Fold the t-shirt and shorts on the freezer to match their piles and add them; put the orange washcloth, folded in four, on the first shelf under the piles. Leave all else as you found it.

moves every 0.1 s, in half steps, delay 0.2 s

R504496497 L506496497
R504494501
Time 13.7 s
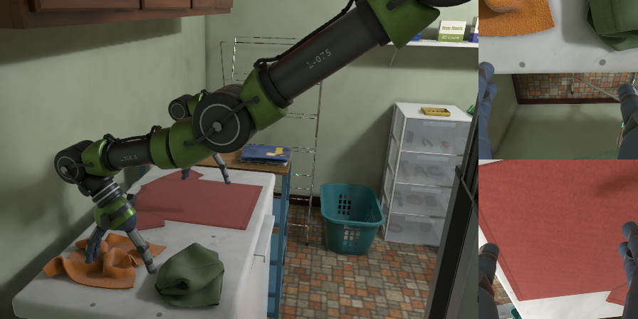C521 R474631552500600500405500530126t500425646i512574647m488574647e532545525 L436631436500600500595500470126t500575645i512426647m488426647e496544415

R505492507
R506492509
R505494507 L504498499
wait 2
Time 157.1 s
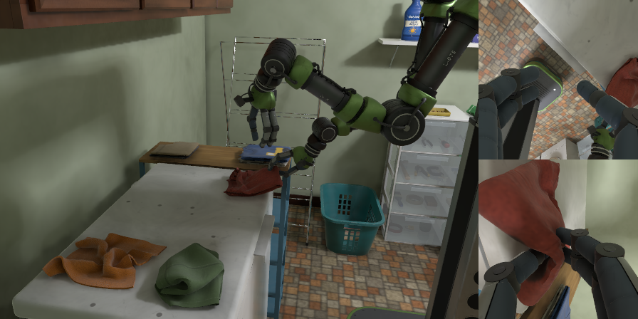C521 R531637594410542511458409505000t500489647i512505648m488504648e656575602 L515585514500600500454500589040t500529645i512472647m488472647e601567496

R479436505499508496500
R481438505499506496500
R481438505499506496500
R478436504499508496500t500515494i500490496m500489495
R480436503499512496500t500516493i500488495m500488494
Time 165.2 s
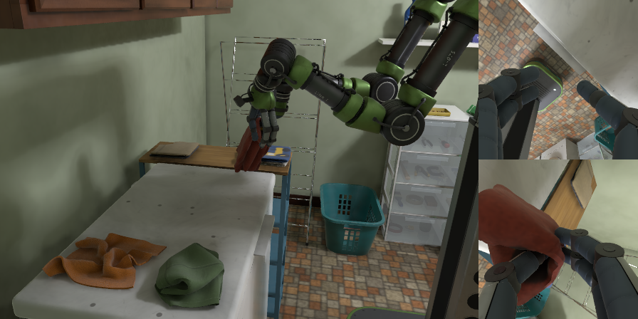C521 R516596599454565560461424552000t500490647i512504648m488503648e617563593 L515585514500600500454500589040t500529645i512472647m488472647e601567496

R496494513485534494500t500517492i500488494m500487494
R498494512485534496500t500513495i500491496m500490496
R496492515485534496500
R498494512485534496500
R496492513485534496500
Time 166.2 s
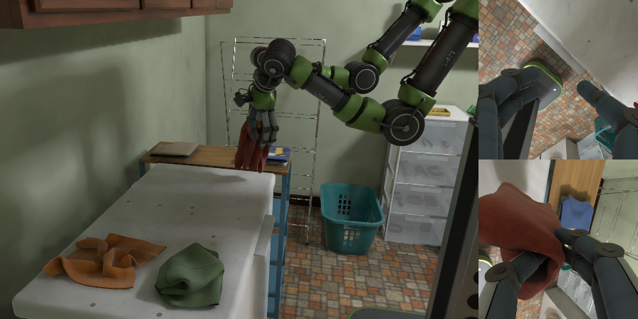C521 R514594604492580559491441580000t500490647i512504648m488504648e601554596 L515585514500600500454500589040t500529645i512472647m488472647e601567496

R499496518479528505500
R499496518477528508500
R499494520477530508500
R497494521477530508500
R497494521479530507500
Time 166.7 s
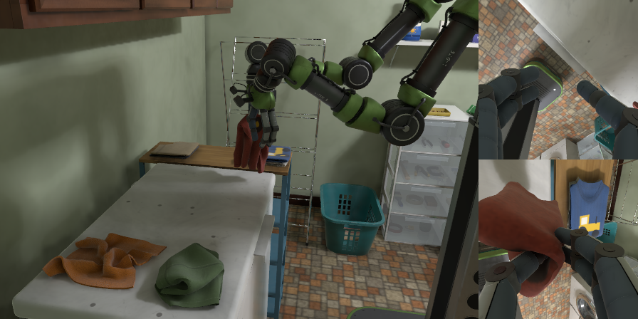C521 R513594608502589545513456589000t500490647i512504648m488504648e600552601 L515585514500600500454500589040t500529645i512472647m488472647e601567496

R497496519479528507500
R499496518479528507500
R499496518477530506500
R499494518477530506500t500515493i500489495m500489494
R499494518477530506500t500517492i500488494m500487494
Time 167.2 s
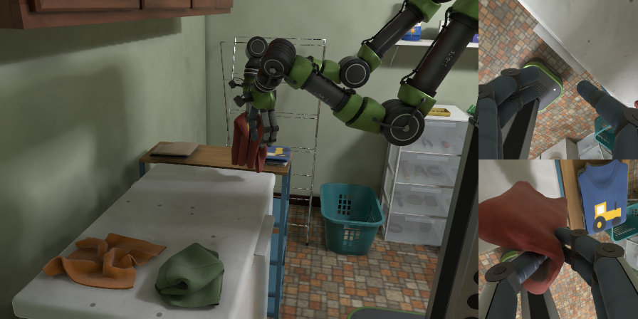C521 R512594611506595530533470589000t500490647i512504648m488504648e600553607 L515585514500600500454500589040t500529645i512472647m488472647e601567496

R499496518479528507500t500518491i500487493m500486493
R499496518479528507500t500520490i500486493m500485492
R499498516483524507500t500521490i500484493m500484492
R500496512487520504500t500522489i500484492m500483491
hold
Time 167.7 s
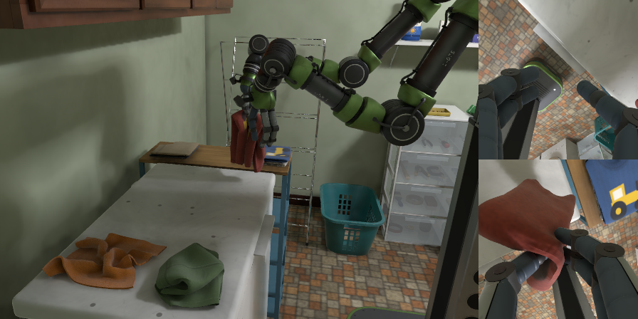C521 R511593615506599512553486584000t500490647i512504647m488503648e602554612 L515585514500600500454500589040t500529645i512472647m488472647e601567496

R503496504
R502498502498500502500
hold
hold
R502498500500500500500
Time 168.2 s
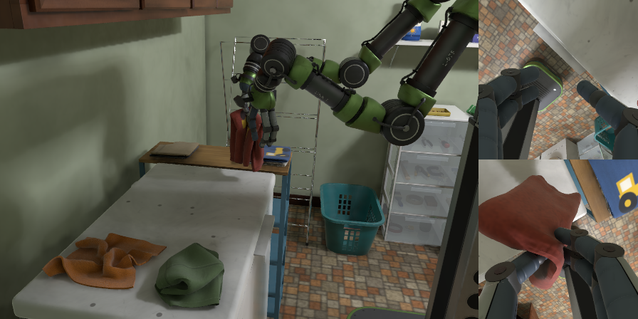C521 R511593616505600507559491580000t500490647i512504648m488503648e602554613 L515585514500600500454500589040t500529645i512472647m488472647e601567496

hold
hold
hold
hold
hold
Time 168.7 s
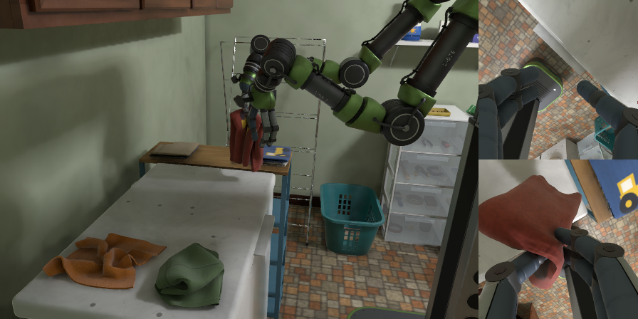C521 R511593616505600507559491580000t500490647i512504648m488503648e602554613 L515585514500600500454500589040t500529645i512472647m488472647e601567496

hold
hold
R504498499
hold
hold
hold
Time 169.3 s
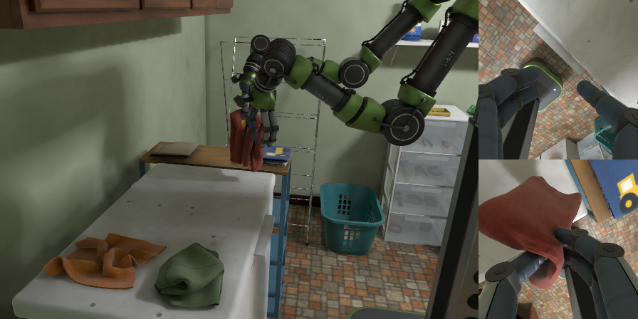C521 R511593616505600507559491580000t500490647i512504648m488503648e602554613 L515585514500600500454500589040t500529645i512472647m488472647e601567496

hold
R501496508498506502500 L506500509504498501500t500508500i500493500m500493500
R499496518498514502500 L507502521509494503500t500516500i500484500m500484500
R497494533497524505500 L512506537517490505500t500523500i500477500m500477500
R495494541495530507500 L514508546522488509500t500526500i500473500m500473500
R494494548493534509500 L515510552526486510500t500525500i500474500m500474500
R494494550493534509500 L515512554526486510500t500524500i500475499m500475499
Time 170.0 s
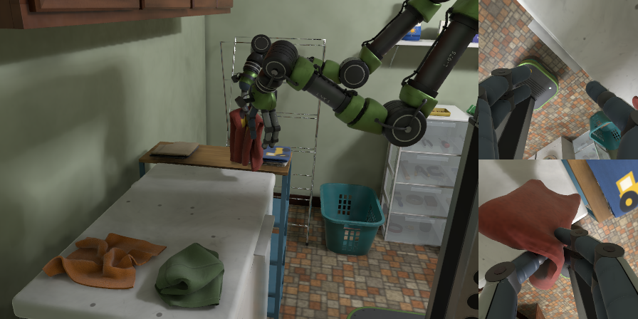C521 R510592619504600505566493575000t500490647i512504647m488503648e603555614 L515586519498600507450493587075t500547646i512455647m488455647e605569496

R494494550493536509500 L515512556526484508500
R494492550495536509500 L515512556526486508500
R492492550495536509500 L515512556526486508500
R492492550495536509500 L515512554526486510500
R494494548493536509500 L515512554526484510500
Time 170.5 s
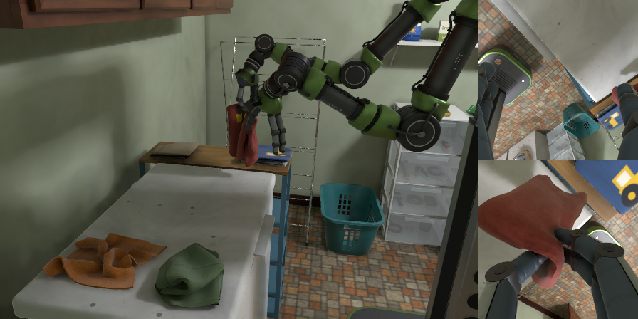C521 R508591631498600500585502552000t500490647i512504647m488503648e606556618 L518589532489596526442472577126t500575646i512426646m488426646e615572497

R494494550493534509500 L515514554526484510500
R493494556496534513500 L515514556528484510500
R492494566498534514500 L516514558528486510500
R491494572499532516500 L516514558528486510500
R492496576499532518500 L516514560528484510500
